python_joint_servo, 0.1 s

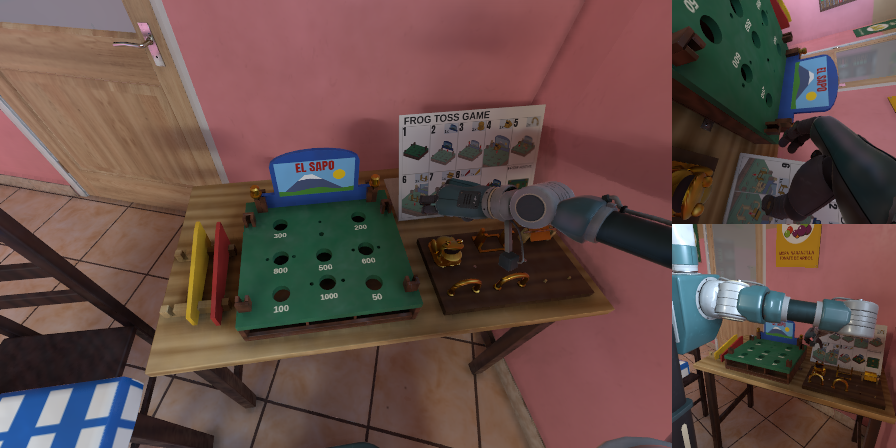R joints 69 81 -90 104 96 -19 -66, 555 -326 162, 57 -18 -80, 38 92 6, 63, tips 15 7 124, 24 86 125, 6 86 125, -10 40 66, -22 39 60. Torso joints 715. Base. Head -8 50. Camera 129 -16 672, 64 -9 -77, -14 -99 0
arm.servo_j([1.204, 1.407, -1.565, 1.816, 1.679, -0.327, -1.155])
arm.gripper.move(0.063)
arm.move_thumb(0.015, 0.007, 0.124)
arm.move_index(0.024, 0.086, 0.125)
arm.move_middle(0.006, 0.086, 0.125)
arm.move_ring(-0.010, 0.040, 0.066)
arm.move_little(-0.022, 0.039, 0.060)
torso.move(0.715)
base.move(0.000, 0.000, 0.000)
head.move(-0.139, 0.872)

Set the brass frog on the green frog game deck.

arm.servo_j([1.073, 1.461, -1.512, 1.804, 2.065, -0.289, -1.741])
arm.move_ring(-0.010, 0.040, 0.065)
arm.move_little(-0.021, 0.039, 0.060)
